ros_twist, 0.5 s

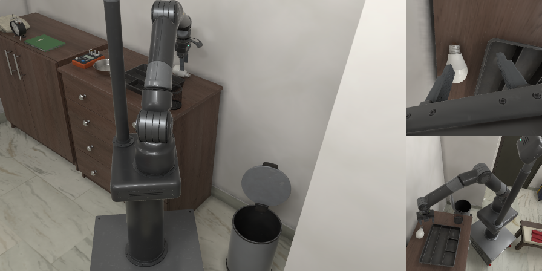R 229 654 927, 6 7 -100, -34 -94 -8, 74. Camera 13 -1139 1780, 15 80 -58, 99 -15 6

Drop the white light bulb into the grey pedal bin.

twist: {linear: {x: -0.075, y: 0.153, z: -0.004}, angular: {x: 0.02, y: 0.01, z: -0.19}}
gripper: {position: 0.074}
